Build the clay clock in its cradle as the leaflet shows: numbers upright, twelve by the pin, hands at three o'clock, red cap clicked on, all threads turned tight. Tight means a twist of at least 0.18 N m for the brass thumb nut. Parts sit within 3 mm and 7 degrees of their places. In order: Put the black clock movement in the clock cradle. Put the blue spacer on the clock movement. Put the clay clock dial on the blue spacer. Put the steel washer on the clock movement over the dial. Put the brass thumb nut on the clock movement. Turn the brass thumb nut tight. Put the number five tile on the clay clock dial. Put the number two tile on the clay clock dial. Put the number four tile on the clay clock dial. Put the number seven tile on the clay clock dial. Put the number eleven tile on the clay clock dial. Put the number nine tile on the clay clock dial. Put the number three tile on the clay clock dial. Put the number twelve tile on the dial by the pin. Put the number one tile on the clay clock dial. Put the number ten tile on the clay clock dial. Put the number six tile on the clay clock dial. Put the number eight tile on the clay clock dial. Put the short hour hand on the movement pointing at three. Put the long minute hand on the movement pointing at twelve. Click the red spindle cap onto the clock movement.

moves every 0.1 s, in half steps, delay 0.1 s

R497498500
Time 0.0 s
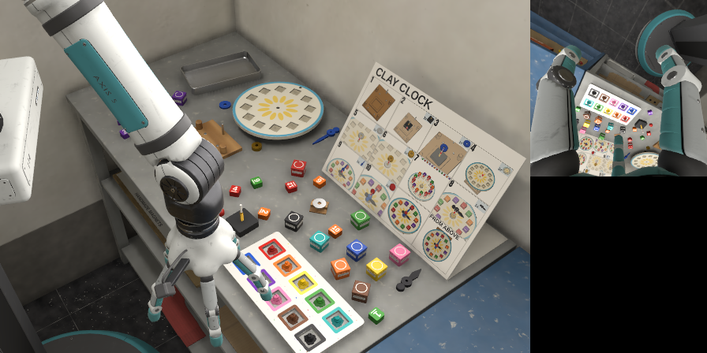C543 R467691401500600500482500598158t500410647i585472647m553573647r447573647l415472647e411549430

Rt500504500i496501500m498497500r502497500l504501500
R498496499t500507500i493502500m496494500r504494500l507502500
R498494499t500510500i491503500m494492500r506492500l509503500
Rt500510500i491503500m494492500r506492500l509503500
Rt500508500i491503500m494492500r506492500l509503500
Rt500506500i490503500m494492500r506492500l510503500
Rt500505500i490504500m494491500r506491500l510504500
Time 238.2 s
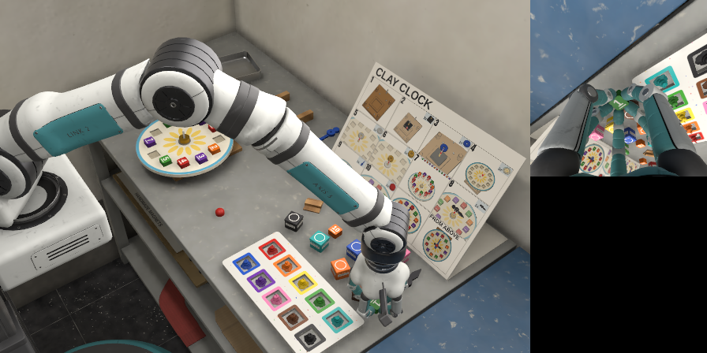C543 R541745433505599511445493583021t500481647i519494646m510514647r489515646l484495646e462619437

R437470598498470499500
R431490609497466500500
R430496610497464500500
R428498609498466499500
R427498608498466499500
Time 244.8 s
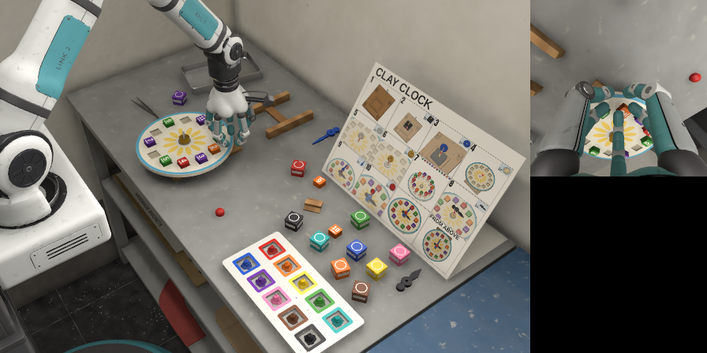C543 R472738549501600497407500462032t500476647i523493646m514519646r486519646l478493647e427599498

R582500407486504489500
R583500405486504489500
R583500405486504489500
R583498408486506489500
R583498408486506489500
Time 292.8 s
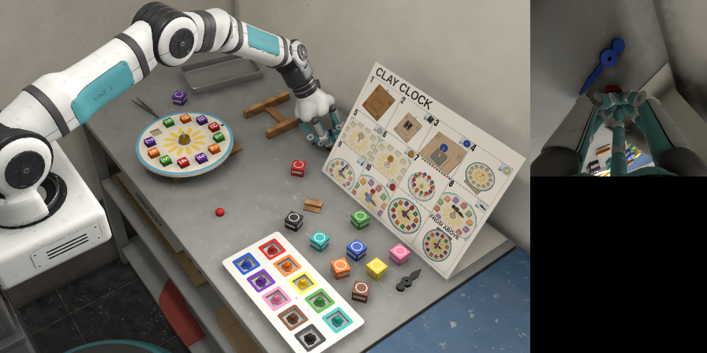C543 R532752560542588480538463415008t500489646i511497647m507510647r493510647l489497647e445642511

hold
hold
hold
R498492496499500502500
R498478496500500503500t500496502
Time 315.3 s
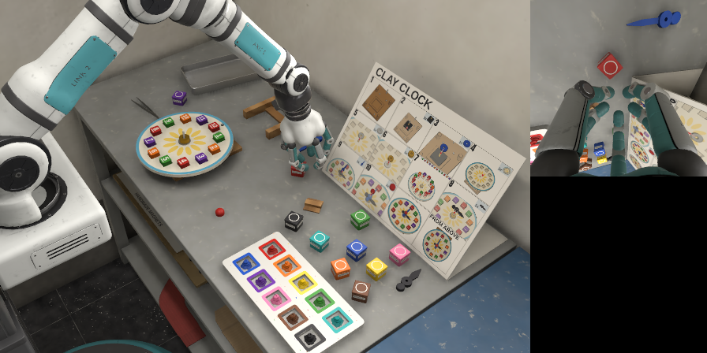C543 R517741528521598505591483462032t500476646i522493647m514519646r486519646l478493647e444607488

R510498378
R526500380
R537500383498500503500
R548498388
R558498392498500503500
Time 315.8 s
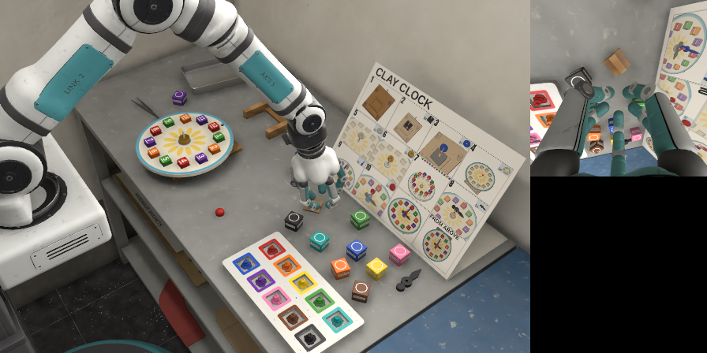C543 R523741496518598505591485462032t500476646i522493647m514519646r486519646l478493647e448602472

R567500397
R574500403500502503500
R578498409500502503500
R581498414499500502500
R577498423
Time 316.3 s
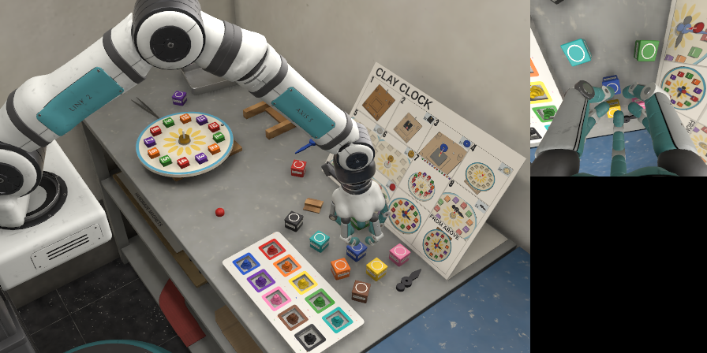C543 R542742470515599505591488461032t500476646i522493647m514519646r486519646l478493647e457609459

R571498434499500502500
R561498446
R550498453
R539498464497500500500
R528498474
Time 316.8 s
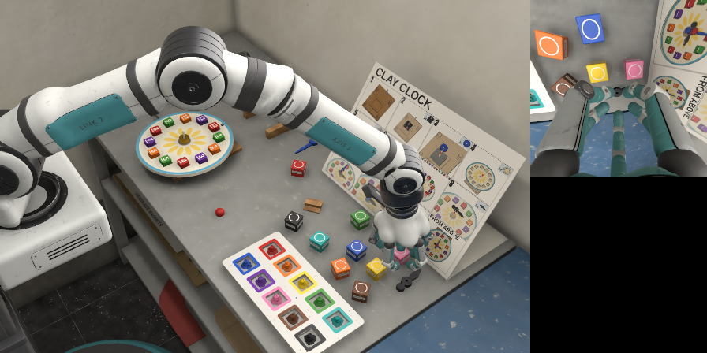C543 R559742454513599504592489462032t500476646i522493647m514519646r486519646l478493647e465622451

R514498488
hold
hold
hold
R497498500
hold
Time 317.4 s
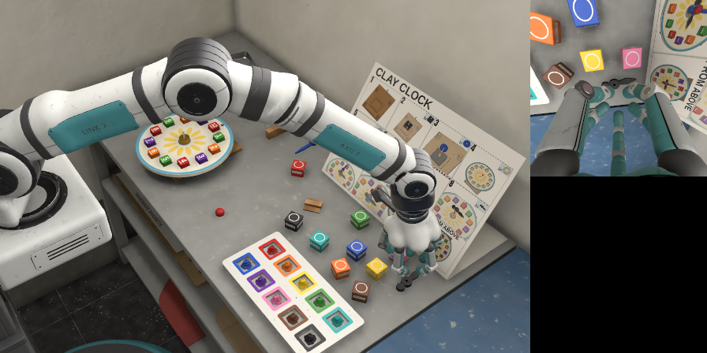C543 R562742452513599503592489462032t500476646i522493647m514519646r486519646l478493647e467626449

hold
hold
hold
R496498502
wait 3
R499506502t500503500i496501499m498497500r502497500l504501499
R500514503t500506500i494502499m496495500r504495500l506502499
R501518506t500509500i495502500m496494500r504494500l505502500
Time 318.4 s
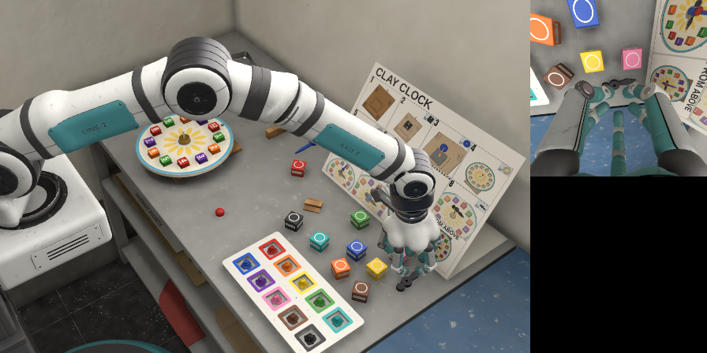C543 R562742452513599503592489462031t500477646i522493647m514519647r486519647l478493647e467627449

R501516506t500504500i496501500l504502500
R501514506t500504500i495501500m497496500r503496500l504502500
R501516506i497501499m498498499r502498499l503501499
R501518506t500505498i493503496m495494496r505494496l507502496
R500516503t500501500i498501500m499499500r501499500l502500500
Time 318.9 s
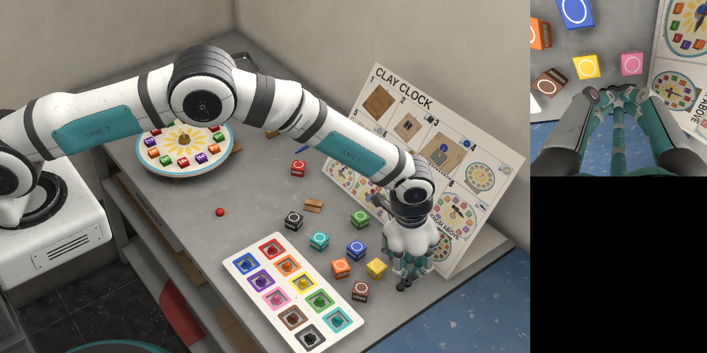C543 R563747454513599503592489462014t500485646i514495646m509512647r491512647l485496646e468631450

R499508502t500502498i496501498m498497498r502497498l504501498
Rt500499501i502499502m501501502r499501502l498499502
Rt500501500i499500500m500499500r500499500l501500500
Rt500504498i495502497m496495497r504495497l505502497
Rt500501500i499501500m499499500r501499500l501501500
Ri499500500m499499500r501499500l501500500
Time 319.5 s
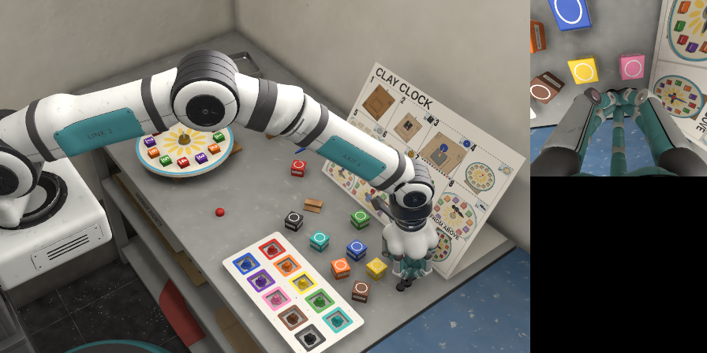C543 R563750454513599503592489462008t500487646i511496646m507510646r493510646l488496646e469632450

Rt500501500i498501499m498498499r502498499l502501499
Rt500502501i499500501m499499501r501499501l501500501
Rt500502499i497501499m498497498r502497498l502501499
Rt500503498i496502498m497496497r503496497l504501498
Rt500501500i499500500m499499500r501499500l501500500
Rt500504499i496501498m497496498r503496498l504502498
R500506500
R500512500t500501500i499500500m499500500r501500500l501500500
R499516502
R499516502
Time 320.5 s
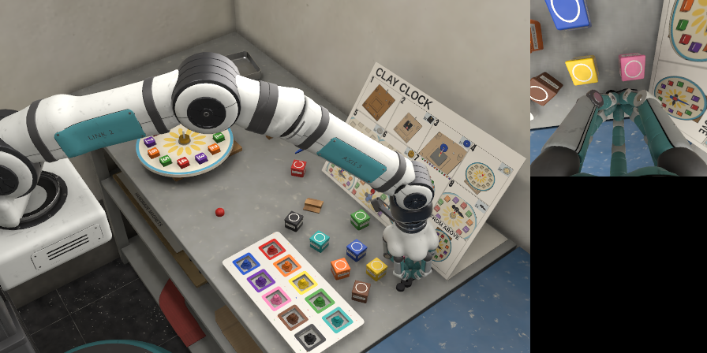C543 R563752454513599503592489462006t500489647i511496646m507509647r493509647l489496646e469634450

R497512500m500499500r500499500
R498506499
R498504499m499499499
R498504499m499499499r501499499l501501500
R497504500
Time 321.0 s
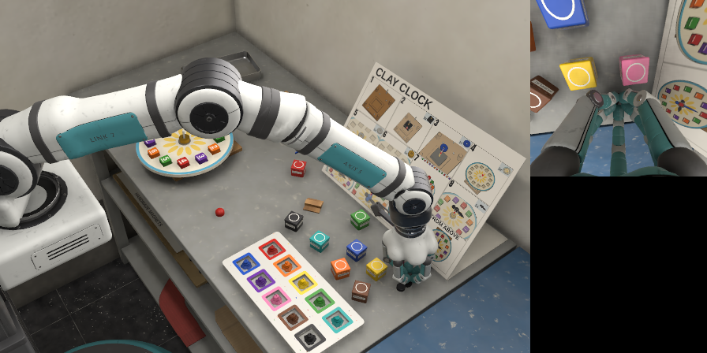C543 R563755454513599503592489462008t500488647i512496647m507510647r493510648l489496646e470636450

hold
R497504500
hold
hold
R497504495
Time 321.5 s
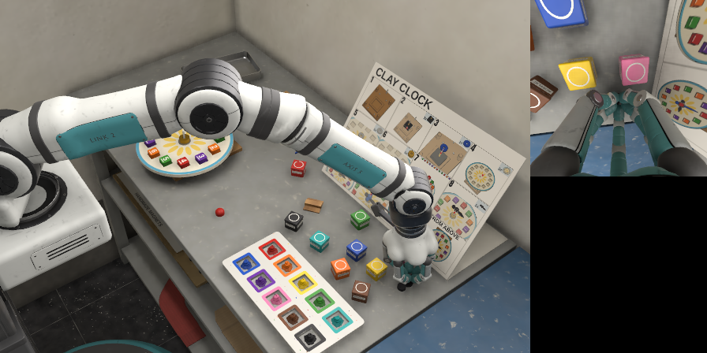C543 R564755454513599503592489462008t500488647i512496647m507510647r493510647l490497646e470636450

R497504488
R497504482l499500501
R497504482
R497504482
R498504480
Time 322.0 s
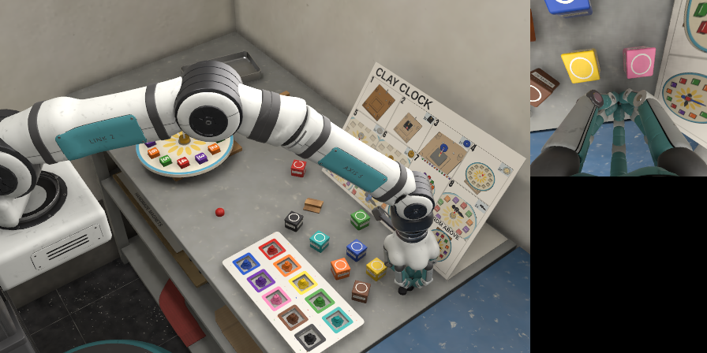C543 R564755451513599503592489462008t500488647i512496647m507510647r494510647l490497646e470636449

R496504479l498499501
R496504479l498499501
R497504482l497499502
R497504482
R497504482
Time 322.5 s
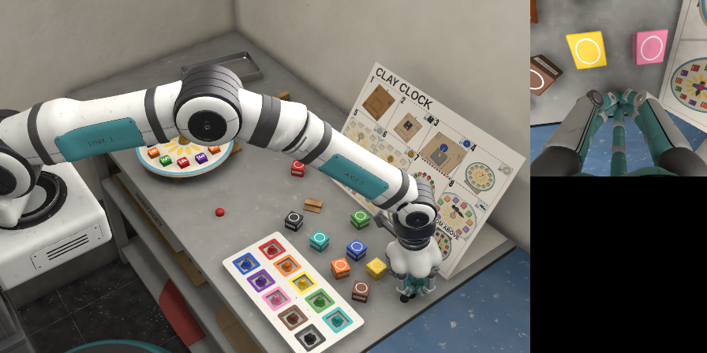C543 R564755446513599503592489462008t500488647i512496647m507510647r493510647l490497646e470637447

R497504482
R496504486
hold
Rl497499502
Rl496498502
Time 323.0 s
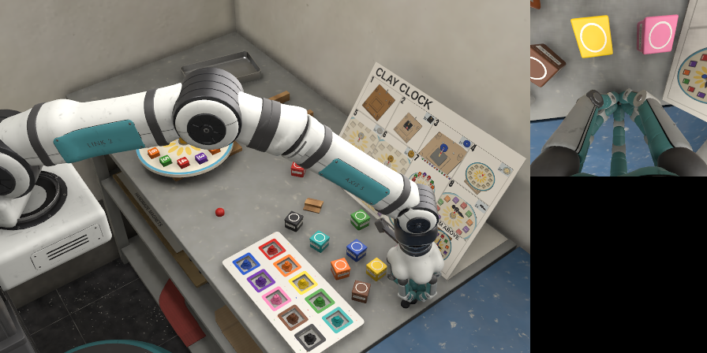C543 R564755443513599503592489462008t500488647i512496647m507510647r493510647l490497646e470637445

hold
R497498500
R496480499
R496462499l497499502
R498450499l501500500
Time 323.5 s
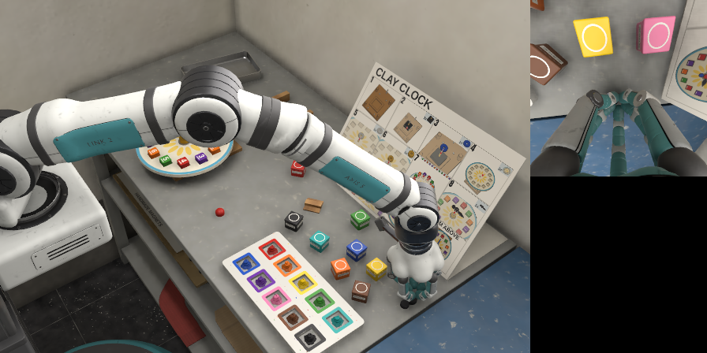C543 R564752443513599503592489462008t500488647i512496647m507510647r493510647l487496648e470636445

R497456500l502501499
R497474500
hold
Rl502501499
hold
Rt500499500i501500500m500501500r500501500l500500499
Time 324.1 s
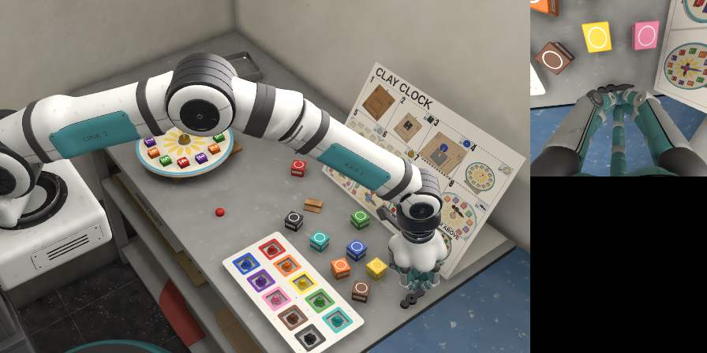C543 R564745443513599503592489462008t500488647i512496647m507510647r493510647l488496648e468630445

Rt500487505i517495505m508511505r492511505l483494505
Rt500461508i550484507m522531508r478531508l450484506
Rt500437502i580474494m538552502r462552502l420474494
Rt500441495i580474478m537550495r463550495l420474478
Ri553483476
Rt500483494i524492485m512516493r488517493
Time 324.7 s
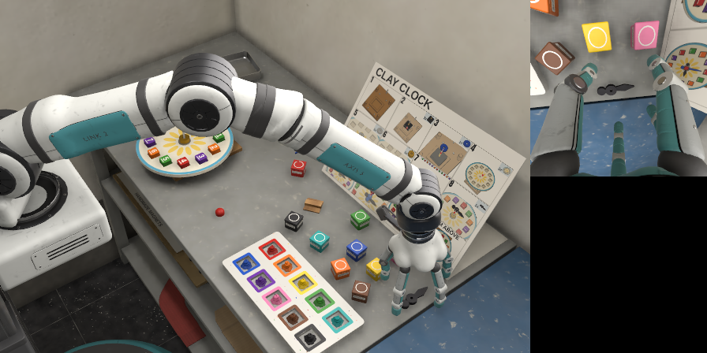C543 R564745443513599503592489462126t500427653i586472647m541556653r459556653l413472647e468630445

Rt500493497i511496491l492497493
Rl496499496
Rt500501500m500501500r500500499l497499497
R497496500500490500500t500510500i501500499m498497500r502497500
R497496500497474500500t500513500m495494500r504494500
